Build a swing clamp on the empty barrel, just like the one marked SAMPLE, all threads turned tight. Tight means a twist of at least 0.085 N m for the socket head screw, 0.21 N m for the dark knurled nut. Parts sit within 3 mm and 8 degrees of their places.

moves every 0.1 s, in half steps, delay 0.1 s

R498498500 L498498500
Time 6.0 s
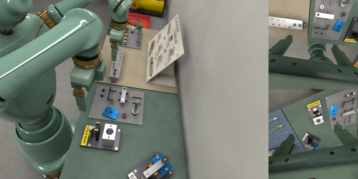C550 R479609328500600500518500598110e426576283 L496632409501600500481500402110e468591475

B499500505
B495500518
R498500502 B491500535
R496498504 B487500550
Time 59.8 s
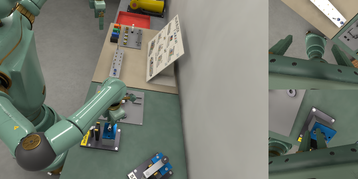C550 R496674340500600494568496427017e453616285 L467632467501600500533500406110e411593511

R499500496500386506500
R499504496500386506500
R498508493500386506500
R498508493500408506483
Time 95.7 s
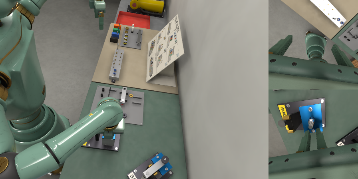C550 R495675324500600507599499514017e441617272 L467632467501600500533500406110e411593511

R499504504501456498500
hold
R498500501500500500500
R498500501500526500500
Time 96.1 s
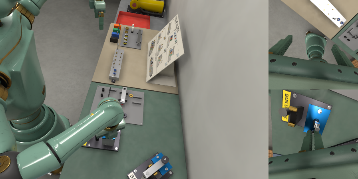C550 R496676325500600507590497543008e441617272 L467632466501600500533500406110e411593511

R498502501501570504500e500498500
R499502502500602508500
R499500502500614508500
R499500502500616508500
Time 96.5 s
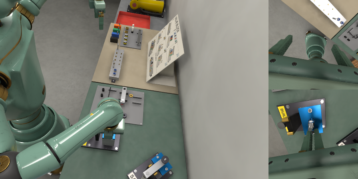C550 R495676325500600507600501492008e441617272 L467631466501600500533500406110e411593511

R499502502500616508500
R501502502500614508500
R501502502500614506500
R502502501500616506500
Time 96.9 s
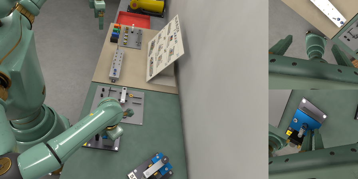C550 R495676325500600507561506421008e442619272 L467631466501600500533500406110e411593511

R502502501500616506500
R502502501500616508500e500502500
R502502499500616508500
R502502499500616508500
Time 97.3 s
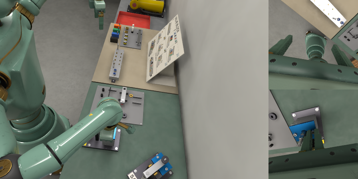C550 R495676325500600507482507402008e441621272 L467631467501600500533500406110e411593511

R502502499500616508500
R502502499500616508500
R502502499500616508500
R502502499498616508500
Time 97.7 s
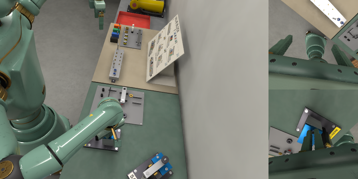C550 R495676325500600508415504448008e442623272 L467632467501600500533500406110e411593511

R501502496498616508500
R501502496500616508500e497502497
R501502498500616508500
R499502498498592506500
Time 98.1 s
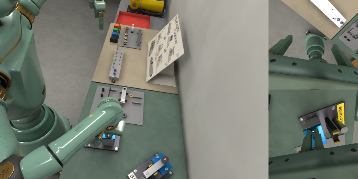C550 R495676325500600508404498528008e442624272 L467632467501600500533500406110e411593511

R499502498499548504500
hold
hold
R499502498500500500510
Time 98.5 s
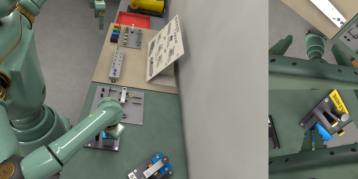C550 R496676325501600508417496556008e442625272 L467632467501600500533500406110e411593511

R499502498500500500509
R499500498500494500500
R499492496501454498500
R500488494500412494500
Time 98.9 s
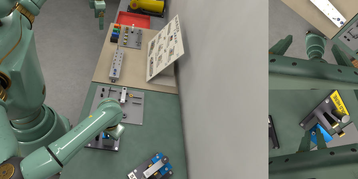C550 R495676325500600508415496552017e442625272 L467632466500600500533500406110e411593511

R500490492500390492500
R500494494500386492500
R499496498500386492500
R498498499500386492500
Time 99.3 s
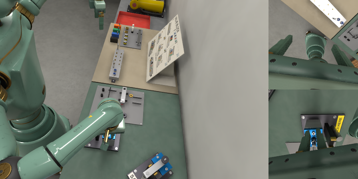C550 R495674323500600508403502476017e441623271 L467631466501600500533500406110e411593511

R498498499500386492500
R498500499500386492500
R500500500500386492500e498486499
R500500500500386492500
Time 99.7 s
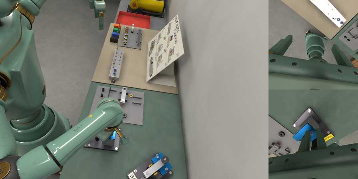C550 R495674323500600507453506412017e441622271 L467632466501600500533500406110e411593511

R500498500501386490500
R498498499500386492500
R498498499500386492500
R500498500502386492500
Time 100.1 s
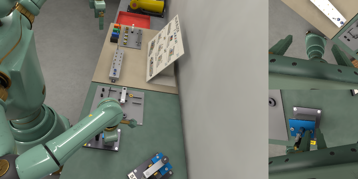C550 R495674323500600507535506406017e441620272 L467632466501600500533500406110e411593511

R500500500502386492500
R498500499500386492500
R498500501500386492500e501486502
R499500504500386492500
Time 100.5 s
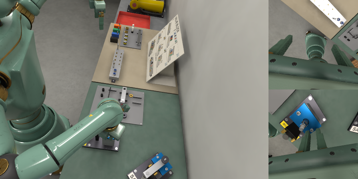C550 R495674323500600507593503463017e441619272 L467632466501600500533500406110e411593511

R500506506500388492500
R500510508500394492483
R498508506501432496500
R499502502501474498500
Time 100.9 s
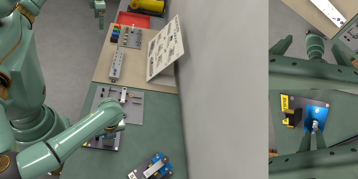C550 R495676325501600507592497539009e441617272 L467631466501600500533500406110e411593511

hold
R499500502500508500500
R499500502501548504500
R499500502500590506500
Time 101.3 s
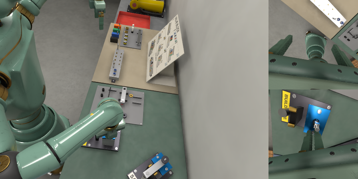C550 R495676325500600507592497538008e441617272 L467632466501600500533500406110e411593511

R499500502500612508500
R499500502500616508500
R499502502500616508500
R499502502500616508500e500500500
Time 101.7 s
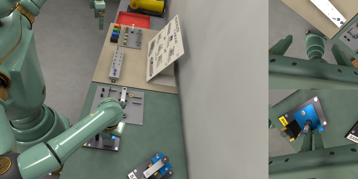C550 R495676325500600507592503462008e441619272 L467631466501600500533500406110e411593511

R502502501500616508500
R502502501500616508500
R502502501500616508500
R502502501500616506500
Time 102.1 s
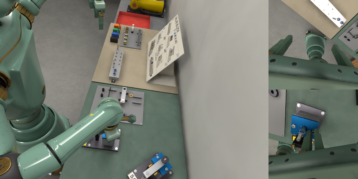C550 R495676325500600507533507406008e441619272 L467632467501600500533500406110e411593511

R502502501500616506500
R502502499500616508500
R502502499500618508500
R502502499498618508500
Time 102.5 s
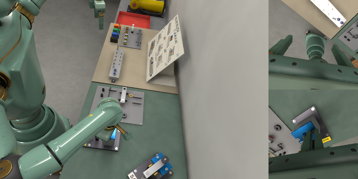C550 R495676325500600508452507412008e441622272 L467632467501600500533500406110e411593511

R502502499500616508500
R501502498500616508500e502506501
R501502498500616508500
R501502498500616508500
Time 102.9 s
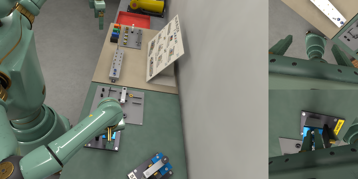C550 R495676325500600508403502477008e442624272 L467632467501600500533500406110e411593511

R501502498500616508500
R501502498500610508500
R501502498498570506500
R499502498499528504500
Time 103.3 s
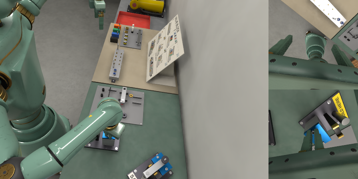C550 R495676325501600508415497552008e442626272 L467631467501600500533500406110e411593511

hold
R499502498500502500500
hold
R499502498500502500510
R499502498500502500509
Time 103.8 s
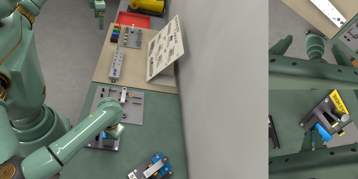C550 R495676325501600507417496556008e442626272 L467632467501600500533500406110e411593511

hold
R500500500500500500500
R500496500500492500500
R499492496501454498500e498486499
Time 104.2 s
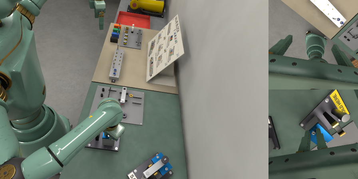C550 R495676325500600508417496556017e442626272 L467632466501600500533500406110e411593511

R498490491500412494500
R498490493500390492500
R497494495500386492500
R501496498500386492500
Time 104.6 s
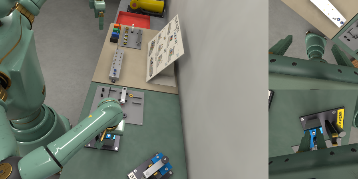C550 R495675324500600507400500496017e441624272 L467632466501600500533500406110e411593511

R501498498500386492500
R498500499500386492500
R498500499500386492500
R500498500500386492500
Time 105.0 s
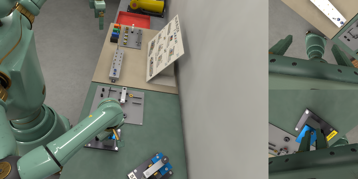C550 R495675323500600507436506424017e441622272 L467632467501600500533500406110e411593511

R500498500500386492500e498486499
R498498499502386492500
R498500499502386492500
R500500500500386492500
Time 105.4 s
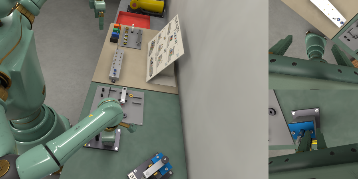C550 R495674323500600507514507401017e441620272 L467632467501600500533500406110e411593511

R500498500501386490500
R498498499500386492500
R498500499500386492500
R499500502500386492500
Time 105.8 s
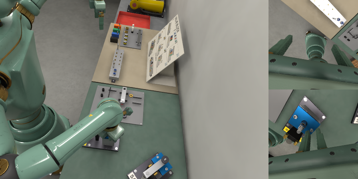C550 R495674323500600507583504444017e441619272 L467631467501600500533500406110e411593511

R499502504500386492500e501488502
R498506508500386492500
R500508508502394492483
R498506506501432496500
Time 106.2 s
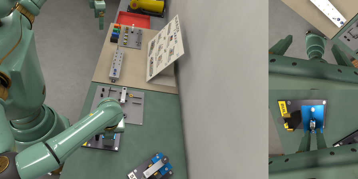C550 R495676325501600508595497532009e441617272 L467632467501600500533500406110e411593511

R499504502
hold
R500504500500508500500
R500504500499548504500
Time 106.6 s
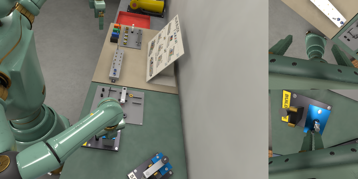C550 R495676325500600508590496543008e441617272 L467631466501600500533500406110e411593511

R500504500500590506500
R499504502500612508500
R499504502500616508500
R500502500500616508500e502506501
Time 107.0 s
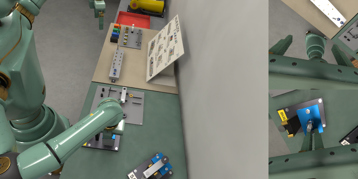C550 R495676325500600507596502471008e441619272 L467631466501600500533500406110e411593511

R500502500500616508500
R500502500500616508500
R502502501500618508500
R502502501500618508500
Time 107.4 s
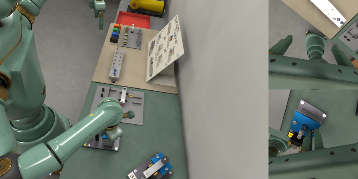C550 R495676325500600508552506415008e441620272 L467631467501600500533500406110e411593511

R502502501500616508500e500504500
R502502501500616508500
R502502501498618508500
R501502498498618508500
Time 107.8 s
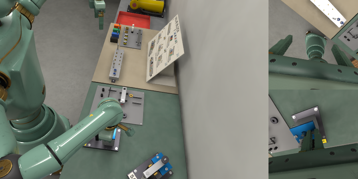C550 R495676325500600508472507404008e442621272 L467631466501600500533500406110e411593511

R501502498500616508500
R501502498500616508500
R501502498500618508500
R501502498498618508500e500502500
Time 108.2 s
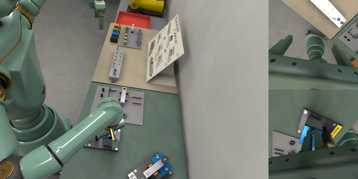C550 R495676325500600508410503457008e442623272 L467632467501600500533500406110e411593511

R501502498500618508500
R501502498500616508500
R501502498500608508500
R501502498498570506500
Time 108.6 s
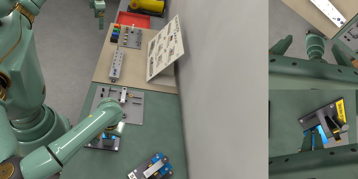C550 R495676325501600508408498538008e442625272 L467632467501600500533500406110e411593511

R500502500499528502500
hold
hold
R499502498500500500510
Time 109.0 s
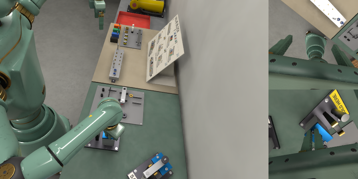C550 R495676325501600507418496557008e442626272 L467631466501600500533500406110e411593511

R499502498500500500509
hold
hold
R500498500500492500500
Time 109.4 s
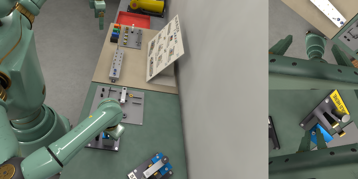C550 R495676325501600507418496557017e442626272 L467632466500600500533500406110e411593511

R499494498501454498500
R500488494500412494500
R498490491500390492500
R498494493500386492500
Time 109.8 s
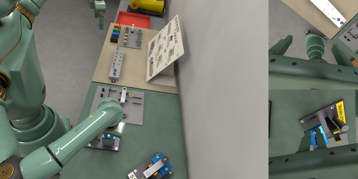C550 R496675324500600507401499517017e441625272 L467632467501600500533500406110e411593511

R499496498500386492500
R500498500500386492500e500488500
R500500500500386492500
R500498500500386492500
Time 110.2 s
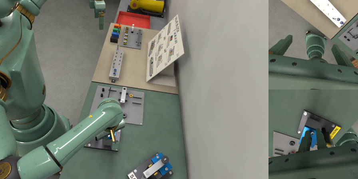C550 R495675323500600507421505438017e441623271 L467632466501600500533500406110e411593511

R498498499500386492500
R498498499502386492500
R498500499502386492500
R500500500500386492500e498488499
